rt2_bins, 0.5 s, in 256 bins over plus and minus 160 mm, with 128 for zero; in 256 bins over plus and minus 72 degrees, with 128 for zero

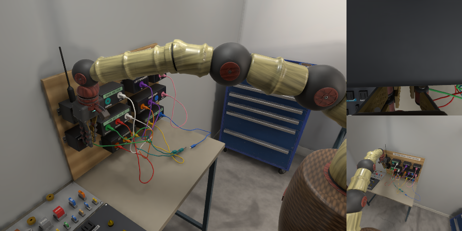R 828 414 229, 21 3 -98, 11 -99 0, 10. Camera 159 736 743, 55 -66 -52, -77 -64 1

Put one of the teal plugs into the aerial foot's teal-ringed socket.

0 128 128 129 128 128 128 206
